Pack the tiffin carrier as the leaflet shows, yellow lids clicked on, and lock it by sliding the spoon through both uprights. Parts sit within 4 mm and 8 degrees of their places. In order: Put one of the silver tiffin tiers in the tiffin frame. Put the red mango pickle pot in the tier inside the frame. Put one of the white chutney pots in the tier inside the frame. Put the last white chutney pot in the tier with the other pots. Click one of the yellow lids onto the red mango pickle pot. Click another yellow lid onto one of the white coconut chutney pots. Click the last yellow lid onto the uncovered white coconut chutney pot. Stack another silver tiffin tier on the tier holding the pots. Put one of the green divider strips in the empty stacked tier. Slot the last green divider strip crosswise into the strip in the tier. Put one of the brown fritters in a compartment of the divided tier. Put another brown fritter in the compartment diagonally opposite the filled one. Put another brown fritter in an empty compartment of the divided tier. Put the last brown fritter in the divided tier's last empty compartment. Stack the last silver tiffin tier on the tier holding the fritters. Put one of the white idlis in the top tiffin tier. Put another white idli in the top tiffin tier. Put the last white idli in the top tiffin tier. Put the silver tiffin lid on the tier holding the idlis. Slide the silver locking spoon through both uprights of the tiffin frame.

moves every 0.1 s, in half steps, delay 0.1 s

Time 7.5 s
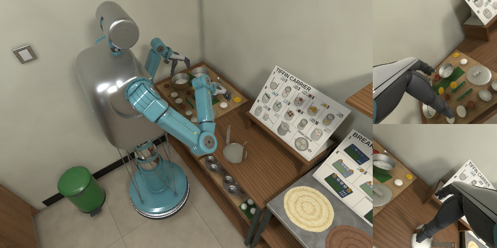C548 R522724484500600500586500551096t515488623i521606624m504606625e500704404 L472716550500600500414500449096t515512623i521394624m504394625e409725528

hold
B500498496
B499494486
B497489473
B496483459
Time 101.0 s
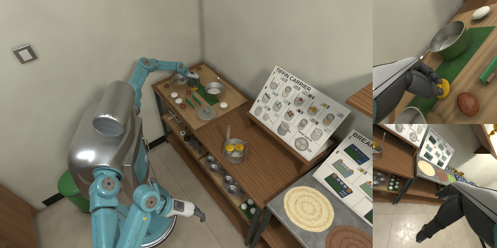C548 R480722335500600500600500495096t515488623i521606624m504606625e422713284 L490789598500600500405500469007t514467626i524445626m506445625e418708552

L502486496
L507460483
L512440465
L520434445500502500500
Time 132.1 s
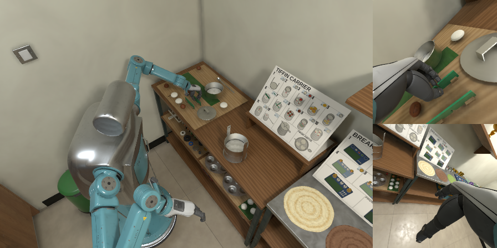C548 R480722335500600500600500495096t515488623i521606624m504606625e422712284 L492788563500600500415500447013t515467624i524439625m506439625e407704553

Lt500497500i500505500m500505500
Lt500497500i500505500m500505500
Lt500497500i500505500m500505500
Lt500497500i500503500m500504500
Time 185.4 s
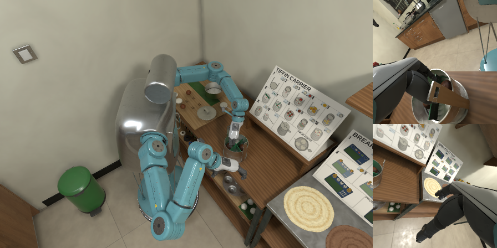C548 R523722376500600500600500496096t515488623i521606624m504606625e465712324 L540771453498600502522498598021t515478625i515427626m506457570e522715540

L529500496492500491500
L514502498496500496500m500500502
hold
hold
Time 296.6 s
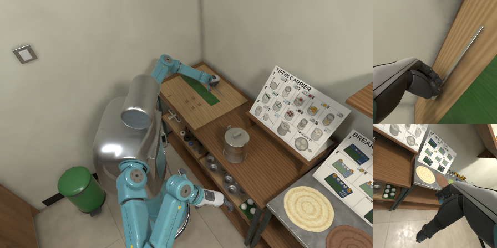C548 R506722343500600500600500497096t515488623i521606624m504606625e448713291 L524791600487590541415511449006t514464625i524442626m506444625e448710558

Lt501508499i500492499m500490500
Lt501506500
hold
hold
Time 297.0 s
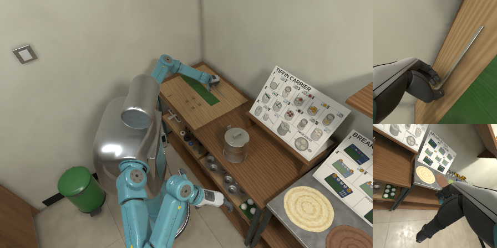C548 R506722343500600500600500497096t515488623i521606624m504606625e448713291 L524791600487590541415511449023t515472624i524434625m506434625e448710558

hold
L500504500
L497512500499500501500
L494510500
L493490501
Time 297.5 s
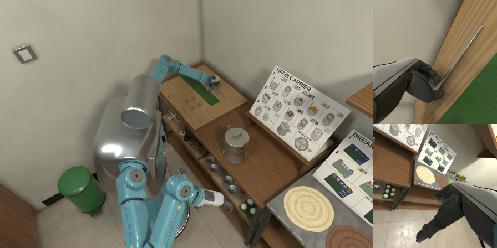C548 R506722343500600500600500497096t515488623i521606624m504606625e448712291 L524791599487590540415510449023t514471624i524433625m506434625e449710558

L496470501t501502500
L500460500
L500466500
L500482503
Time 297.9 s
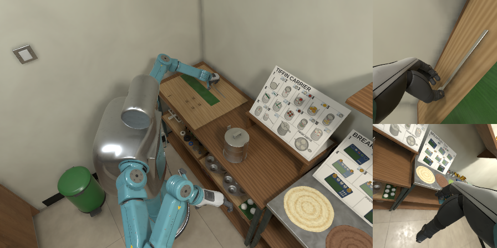C548 R506722343500600500600500497096t515488623i521606624m504606625e449713291 L523785599487590540415510449024t515473624i524433625m506434625e446708558

hold
L500500500
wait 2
L501498501490502498500
L501494501483502496500
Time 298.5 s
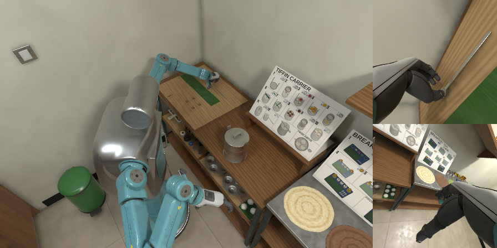C548 R506722343500600500600500497096t515488623i521606624m504606625e448713291 L523784600486590540415510449024t515473624i524433625m506434625e444708559

L500492506475502493500
L500492506468502491500
L501492507465502491500
L502490506468502491500
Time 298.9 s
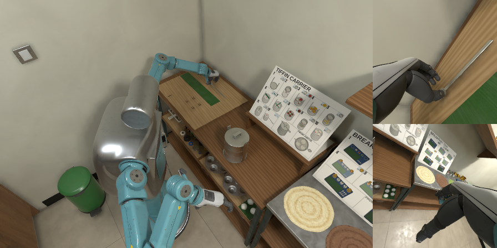C548 R506722343500600500600500497096t515488623i521606624m504606625e448713291 L523783600491597524414505449024t515473624i524433625m506434625e442707559

L501492504475502493500
L501494504481502493500
hold
hold
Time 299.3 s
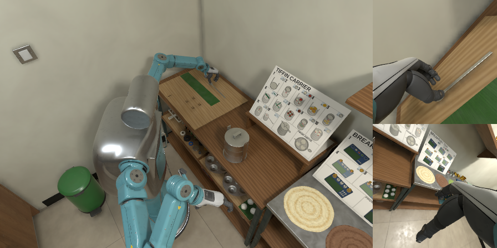C548 R506722343500600500600500497096t515488623i521606624m504606625e448713291 L524781600496600507414500450024t515473624i524433625m506434625e442707559

hold
hold
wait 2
L500518500500498500500
L500534500
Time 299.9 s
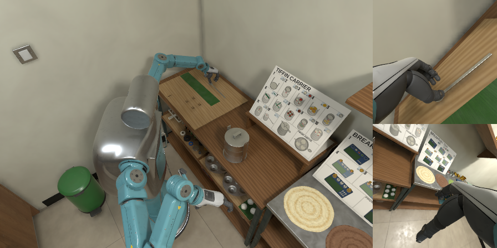C548 R506722343500600500600500497096t515488623i521606624m504606625e448713291 L524781600497600504413500450024t515473624i524433625m506434625e442707559

L499540501500498500500
L499534501
L499528501
L499524501
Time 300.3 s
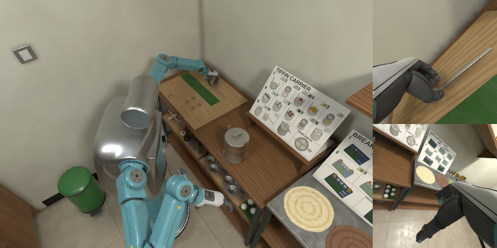C548 R506722343500600500600500497096t515488623i521606624m504606625e448713291 L524789600497600504414500449024t515473624i524433625m506434625e445709558

hold
L500504500
L499502501
hold
hold
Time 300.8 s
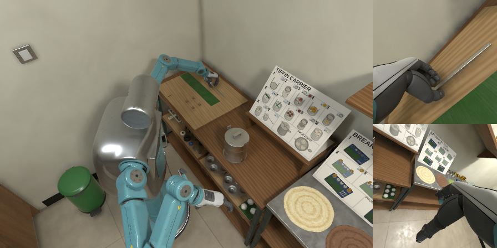C548 R506722343500600500600500497096t515488623i521606624m504606625e448713291 L524792600498600504414500449024t515473624i524433625m506434625e447709558

Lt500498500i500502500m501502500
Lt500496500i500504500m501504500
Lt500496500m500504500
Lt500496500i500504500m500505500
Lt500496500i500504500m500505500
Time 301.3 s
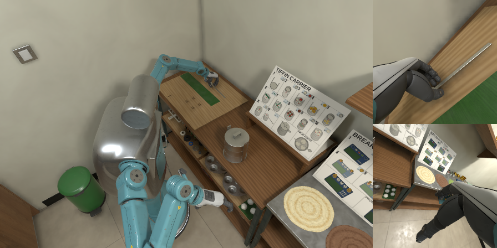C548 R506722343500600500600500497096t515488623i521606624m504606625e448713291 L524792601498600504414500449017t515469624i524436625m506438625e447709558

Li500504500m500505500
Lt500496500i500505500m500505500
Lt500496500i500505500m500505500
Lt500501500i499505500m499500500
